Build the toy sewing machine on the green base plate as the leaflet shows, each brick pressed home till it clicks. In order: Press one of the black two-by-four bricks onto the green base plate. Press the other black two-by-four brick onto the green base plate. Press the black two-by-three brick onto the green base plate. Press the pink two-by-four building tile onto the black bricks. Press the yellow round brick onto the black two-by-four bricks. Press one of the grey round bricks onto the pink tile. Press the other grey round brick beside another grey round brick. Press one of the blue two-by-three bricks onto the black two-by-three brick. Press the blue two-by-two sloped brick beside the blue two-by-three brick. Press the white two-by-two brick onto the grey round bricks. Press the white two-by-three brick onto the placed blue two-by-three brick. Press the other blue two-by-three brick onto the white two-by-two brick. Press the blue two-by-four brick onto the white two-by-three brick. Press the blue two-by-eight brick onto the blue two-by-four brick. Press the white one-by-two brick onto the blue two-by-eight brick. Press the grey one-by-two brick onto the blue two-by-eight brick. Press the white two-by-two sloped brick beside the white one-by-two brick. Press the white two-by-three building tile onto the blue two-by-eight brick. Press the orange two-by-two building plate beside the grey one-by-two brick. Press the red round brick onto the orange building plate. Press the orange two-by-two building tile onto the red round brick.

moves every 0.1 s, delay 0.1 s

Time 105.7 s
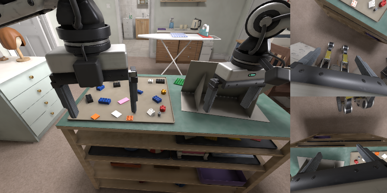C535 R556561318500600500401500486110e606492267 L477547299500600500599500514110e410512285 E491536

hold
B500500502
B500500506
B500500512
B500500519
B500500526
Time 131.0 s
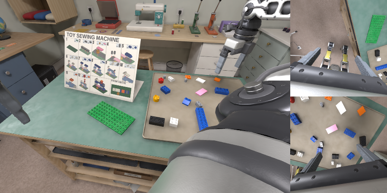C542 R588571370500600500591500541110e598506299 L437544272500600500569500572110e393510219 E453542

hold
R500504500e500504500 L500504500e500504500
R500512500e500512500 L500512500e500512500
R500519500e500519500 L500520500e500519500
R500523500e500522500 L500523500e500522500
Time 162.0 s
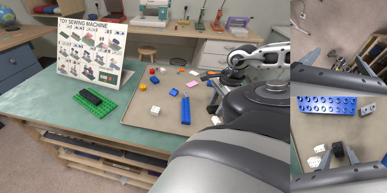C542 R569597337500600500495500600047e605513281 L370574187500600500495500600110e412532130 E453542

R500504500
hold
hold
R500500500500500500460
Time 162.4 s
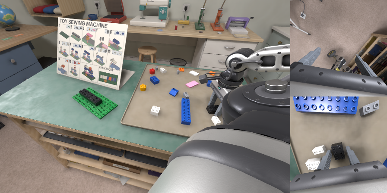C542 R569598337500600500495500600047e605513282 L370574187500600500495500600110e412532130 E453542

R500500500500500500460
R500500500500500500460
R500500500500500500490
R500500500500500500490
R500500500500500500490
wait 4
R498487500
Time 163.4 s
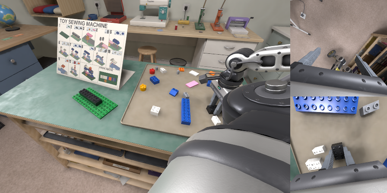C542 R569598337500600500495500600031e605513282 L370574187500600500495500600110e412532130 E453542

R492473501
R477469501500502500500
R460473502500504500500e497502519
R449483503500507500500e494508534
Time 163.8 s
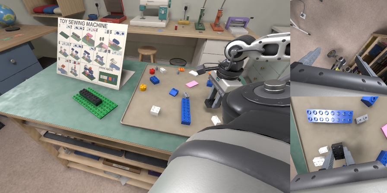C542 R563588337500600500497500600031e605511282 L370574187500600500495500600110e412532130 E453542

R444492503500509500500
R443497502499511500500
R442499503500511500500
R442499503500511501500
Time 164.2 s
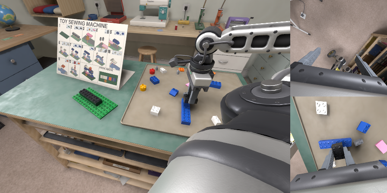C542 R539584338501600500511500599031e601516299 L370574187500600500495500600110e412532130 E453542

R442499503500511501500
R443499503500511500500
R443500503500511500500
R442500503500511500500
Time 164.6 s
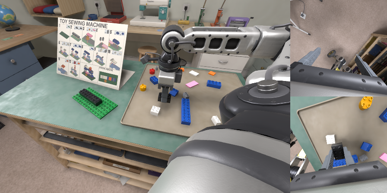C542 R514584340500600499526500597031e587527322 L370574187500600500495500600110e412532130 E453542

R442500503501511500500
R442500503501511500500e443524528
R442500502500511501500e441516522
R442500502500511501500e441514516
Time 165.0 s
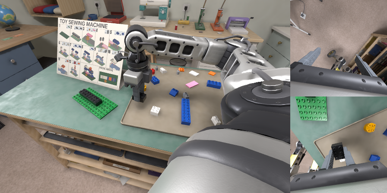C542 R490584341501600500542500591031e564541338 L370574187500600500495500600110e412532130 E453542

R443500503501511500500
R443502503501511500500
R445505502500510501500
R457510502500508501500
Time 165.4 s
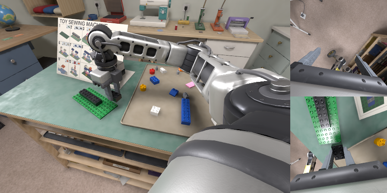C542 R465585343501600500556500583031e538546343 L370574187500600500495500600110e412532130 E453542

R472514502501505501500
R486514502
R496511500
R500507500
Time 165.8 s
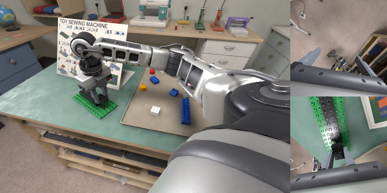C542 R455590343500600500561500579031e525548342 L370574187500600500495500600110e412532130 E453542

hold
hold
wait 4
R499503500500501500500
R498507499
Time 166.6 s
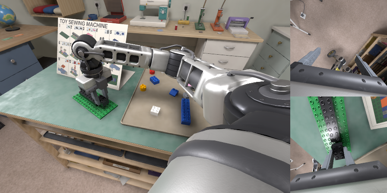C542 R455591343500600500561500579031e526549342 L370574187500600500495500600110e412532130 E453542

R498510498
R499510499
R499508500
R499507501
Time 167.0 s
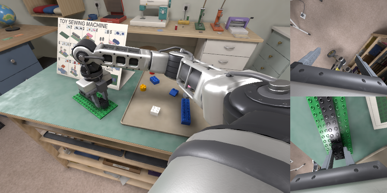C542 R454595343500600500562500579031e525550341 L370574187500600500495500600110e412532130 E453542

R500506501
R500505500
R500505500
R500505500
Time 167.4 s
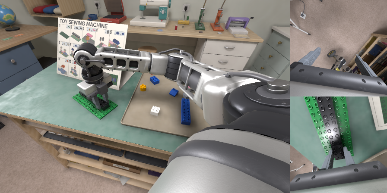C542 R454597343500600500562500579031e526551341 L370574187500600500495500600110e412532130 E453542

R500507500
R500510500
R500512500
R500514500
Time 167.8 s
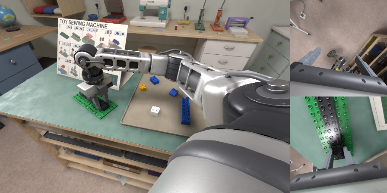C542 R454598343499600500562500579031e525552341 L370574187500600500495500600110e412532131 E453542

hold
hold
R501507500
R501502500499500499515
R501501500499500499512
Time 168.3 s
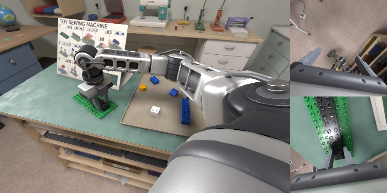C542 R454598343500600500562500579031e526552341 L370574187500600500495500600110e412532130 E453542

R500500500500500500500
hold
R500497500
R501488500
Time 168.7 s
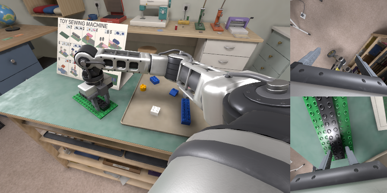C542 R454598343500600500562500579043e526552341 L370574187500600500495500600110e412532130 E453542

R505477501
R518472505500497500500
R533473509500494500500
R545482512500490500500
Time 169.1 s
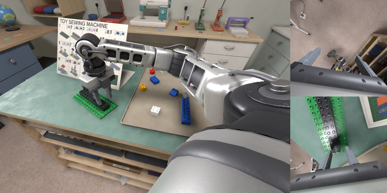C542 R459589344500600500559500581043e528549342 L370574187500600500495500600110e412532130 E453542

R550491513500486500500
R551498513499483499500
R551500514499483499510
R551501515500484500500
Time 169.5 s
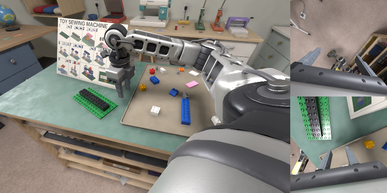C542 R480585350500600500541500591043e548544342 L370574187500600500495500600110e412532130 E453542

R551500516500484500500
R550500516500483500500
R550500517500483500500
R550500518500483499500
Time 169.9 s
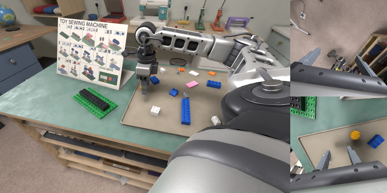C542 R502585356500600500518500598053e568539336 L370574187500600500495500600110e412532130 E453542

R550500519500483499500
R549500520500483500500
R549501521500484500500
R548501522500484500500
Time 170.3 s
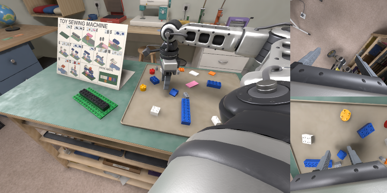C542 R523585364500600500493500600053e583531326 L370574187500600500495500600110e412532130 E453542

R548501523500483500500
R548500523500483500500e512493487
R547501523500483499500
R545504524500483499500
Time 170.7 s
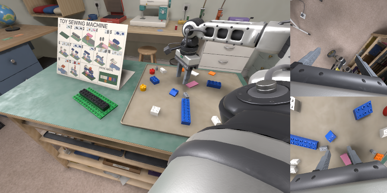C542 R544586374500600500469500595053e590525319 L370574187500600500495500600110e412532130 E453542

R542508522500484500500
R531512515500487500500
R519515508501491499500
R507512504
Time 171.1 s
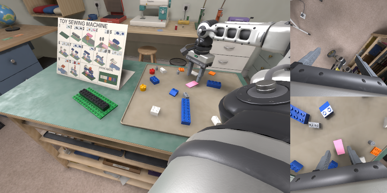C542 R559590382500600499450500587053e591524318 L370574187500600500495500600110e412532130 E453542

R502506502500499500500
hold
hold
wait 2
R499507500
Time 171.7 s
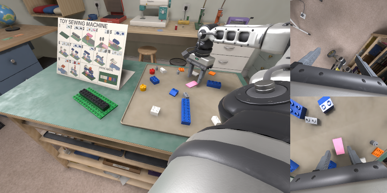C542 R561592382500600500448500586053e591525318 L370574187500600500495500600110e412532130 E453542

R498514500
R499518500
R499517500
R500511500
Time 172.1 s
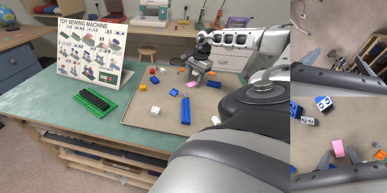C542 R560597382500600500448500586053e590525319 L370574187500600500495500600110e412532130 E453542

R500505500
hold
hold
R500500500500500500460
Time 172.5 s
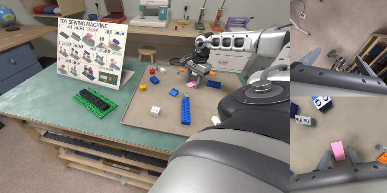C542 R560600382500600500448500586053e589526320 L370574187500600500495500600110e412532130 E453542

R500500500500500500460
R500500500500500500465
hold
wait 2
R499487499
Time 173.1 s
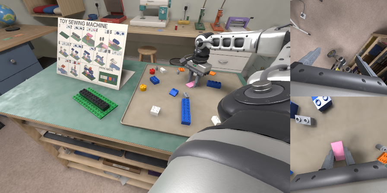C542 R560600382500600500448500586031e589526320 L370574187500600500495500600110e412532130 E453542

R495474497
R483467490500502500500
R470469482500505500500
R460479476500510500500
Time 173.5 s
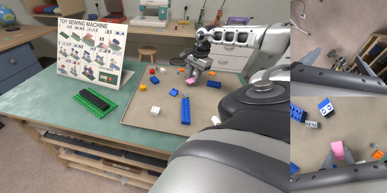C542 R557591381500600500449500586031e591524318 L370574187500600500495500600110e412532130 E453542

R455490473500513500500
R451497473499514500500
R451499473499515500500
R451500474500516500500
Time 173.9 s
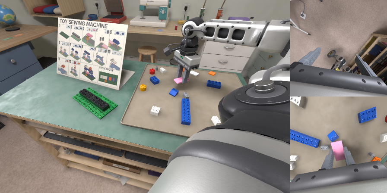C542 R538585370500600500465500594031e589525319 L370574187500600500495500600110e412532130 E453542

R451500474500516501500
R450500476500515501500
R449499477500515500500
R448499479500515500500e464520525
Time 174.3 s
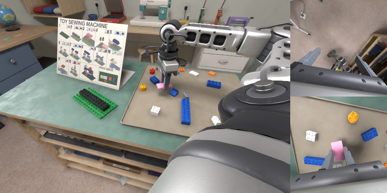C542 R517585359500600500486500599031e582531327 L370574187500600500495500600110e412532130 E453542

R448500480500515500500
R448500482500515500500
R447500484500515500500
R446500488500515501500
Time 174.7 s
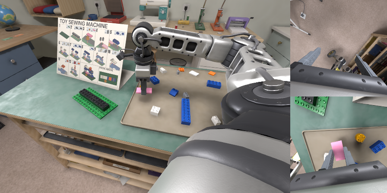C542 R495585351501600500508500600031e565540337 L370574187500600500495500600110e412532130 E453542

R445500491500516501500
R445500495500516500500
R445500500500515500500
R446500507500515501500
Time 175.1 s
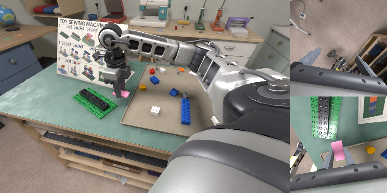C542 R471584347500600500531500595031e541546343 L370574187500600500495500600110e412532130 E453542

R447500514501515501500
R448502518501515501500
R451505519501514501500
R462510516501511501500
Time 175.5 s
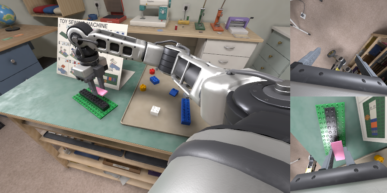C542 R449585352500600499551500586031e518546341 L370574187500600500495500600110e412532130 E453542

R475514511501507501500
R488514506500504500500
R496511503500501500500
R500506501
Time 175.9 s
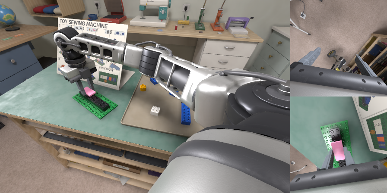C542 R437590356500600500561500579031e505545337 L370574187500600500495500600110e412532130 E453542

R501503501
hold
hold
hold
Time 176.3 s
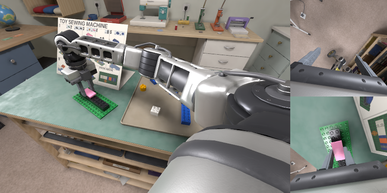C542 R437591357500600500561500579031e505546337 L370574187500600500495500600110e412532130 E453542

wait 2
R500502500
R499504501
R499506501
R500506500
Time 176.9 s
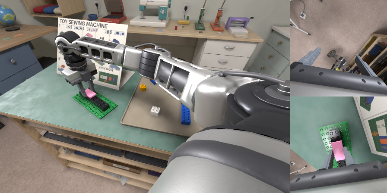C542 R436593357500600500561500579031e505546337 L370574187500600500495500600110e412532130 E453542

R500506499
R500506500
R500508500
R500512500500500500500
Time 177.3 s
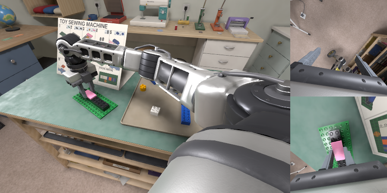C542 R436594357500600500561500579031e505547337 L370574187500600500495500600110e412532131 E453542

R500515500
R500518500
hold
hold
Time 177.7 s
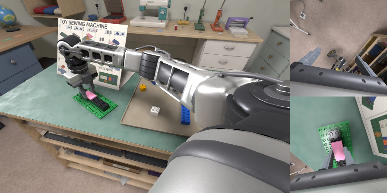C542 R436595357499600501561500579031e505548337 L370574187500600500495500600110e412532131 E453542

R500518500
R500519500
R500520500
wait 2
R500510500
R500503500499500499515
R500501500499500499511
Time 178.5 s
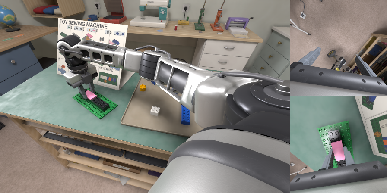C542 R436595357499600501561500579031e505548337 L370574187500600500495500600110e412532131 E453542

hold
hold
R500497500
R502491499
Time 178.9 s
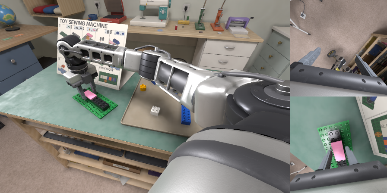C542 R436595357500600500561500579042e505547337 L370574187500600500495500600110e412532130 E453542

R505484498500501500500
R513480494500508500500
R522480489500515500500
R530485485500518500500
